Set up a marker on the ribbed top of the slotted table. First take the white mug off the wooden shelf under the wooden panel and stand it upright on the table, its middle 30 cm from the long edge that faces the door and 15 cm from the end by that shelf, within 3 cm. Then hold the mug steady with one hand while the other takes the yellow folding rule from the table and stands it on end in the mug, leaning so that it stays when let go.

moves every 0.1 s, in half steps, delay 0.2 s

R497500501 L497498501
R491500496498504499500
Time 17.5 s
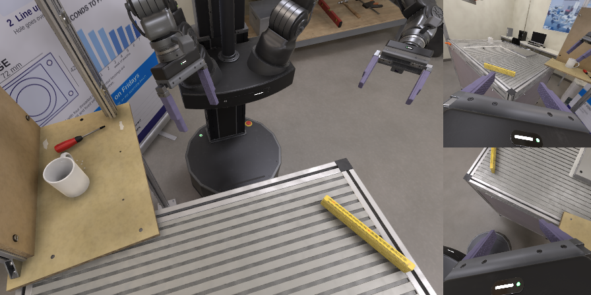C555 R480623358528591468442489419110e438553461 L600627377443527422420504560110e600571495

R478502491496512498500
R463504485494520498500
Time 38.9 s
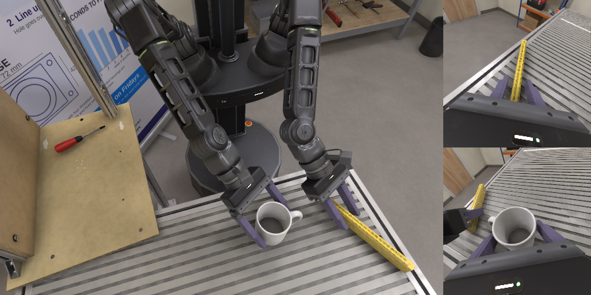C555 R525661299556565449433500426094e447571394 L573668305551565443425500433042e545577415

hold
hold
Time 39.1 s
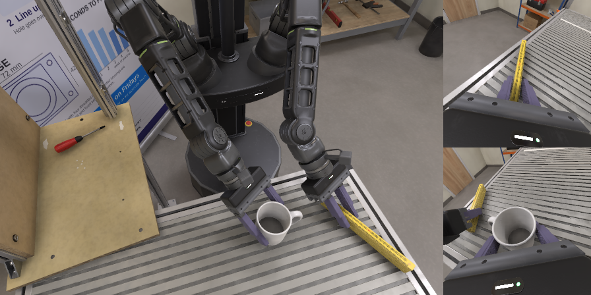C555 R525661299556566449433500426078e447571394 L573668305551564443425500433021e545577415

hold
hold
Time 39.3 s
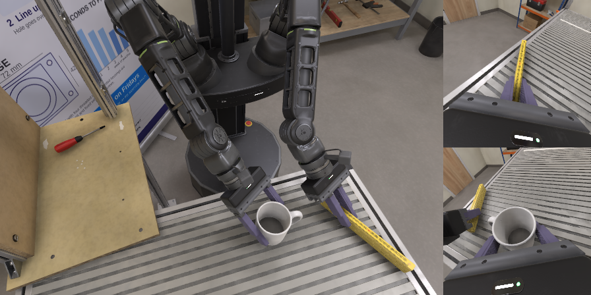C555 R525661299556566449433500426078e447571394 L573668305551564443425500434017e544577415

L499478502
L499454502503502499500
L495432502509514493500
L492422503516526483500
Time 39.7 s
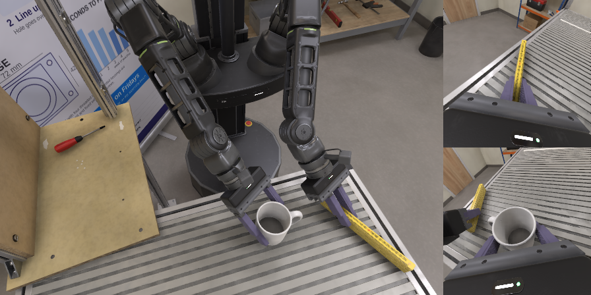C555 R525661299556566449433500426078e447571394 L573666305551564443425500433017e545576415

L488424502521538474500
L487436501527546470500
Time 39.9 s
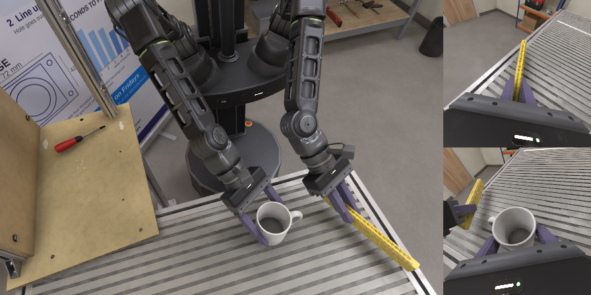C555 R525661299556566449433500426078e447571394 L572659305550565443422504437017e548573418

L487446501528550468500
L487450501526550468500
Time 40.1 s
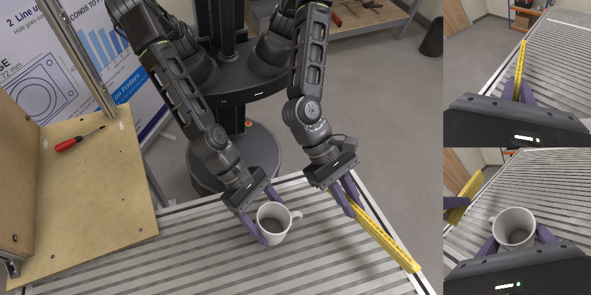C555 R525661299556566449433500426078e447571394 L571651305548565441415517449017e551570421

L485452500524550467500
L482452501524550467500
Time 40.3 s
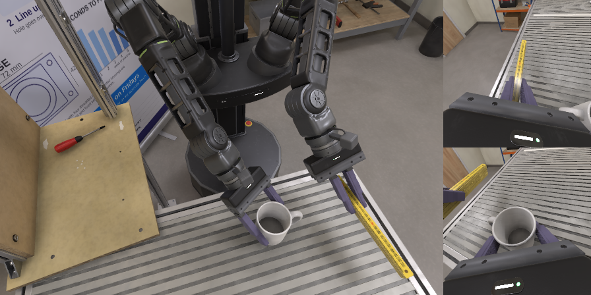C555 R525661299556566449433500426078e447571394 L569645305544566440410532469017e554568424

L482454501523550466500
L480454501523552466500
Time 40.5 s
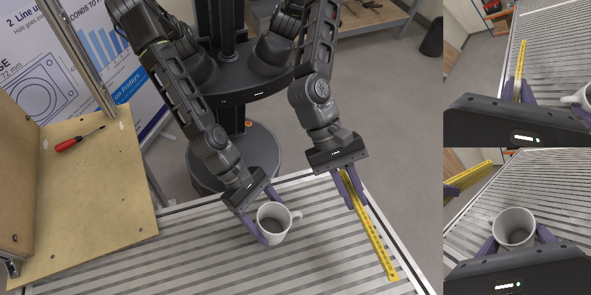C555 R525661299556566449433500426078e447571394 L567640305541567438411545490017e557566426

L478456502521552465500
L478454502521550465500
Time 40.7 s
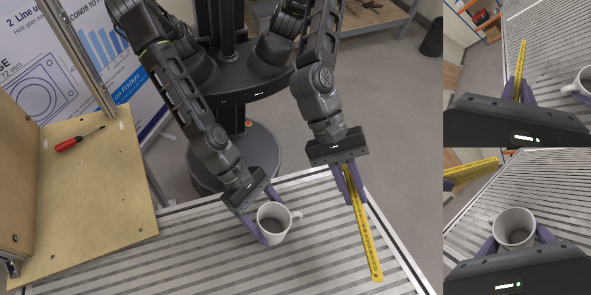C555 R525661299556566449433500426078e447571394 L565635305538567436418556511017e559565428

L478456502519550465500
L475456503519552465500
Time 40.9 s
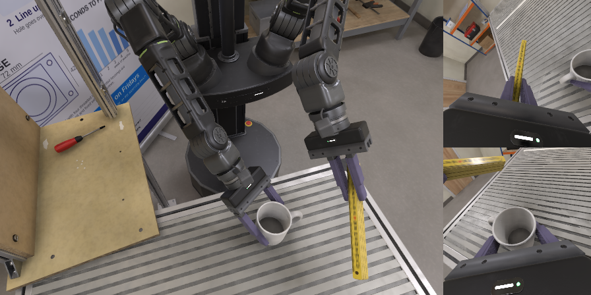C555 R525661299556566449433500426078e447571394 L563630305534568435430564531017e561564429

L475458503517552464500e504496506
L471458501515552463500
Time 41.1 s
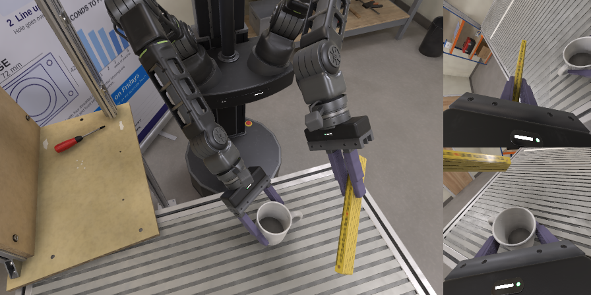C555 R525661299556566449433500426078e447571394 L561627305531569435442568545017e563564430

L469460502515552463500
L471462503515552463500
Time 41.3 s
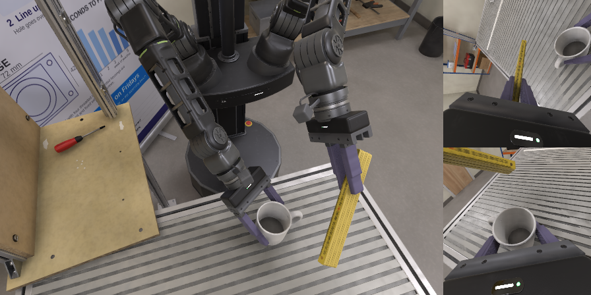C555 R525661299556566449433500426078e447571394 L558622305528570434462571559017e563563431

L469462502513552464500
L466464503513552464500
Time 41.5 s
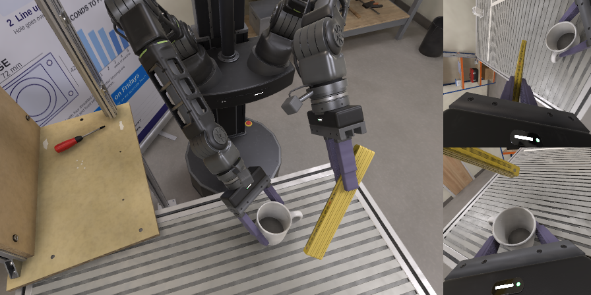C555 R525661299556566449433500426078e447571394 L554617305523570433491570571017e564563432

L464466504512552461500
L460470503511552463500
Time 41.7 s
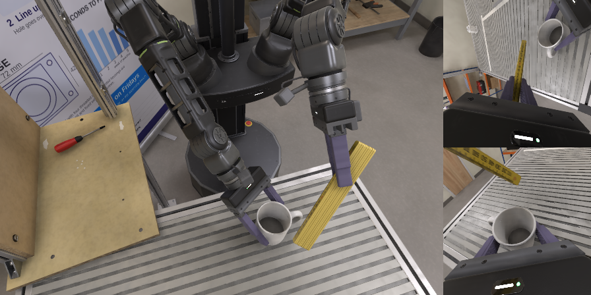C555 R525661299556566449433500426078e447571394 L550613305520571432515566574017e565563432

L460474503510552465500
L462478504507548466500
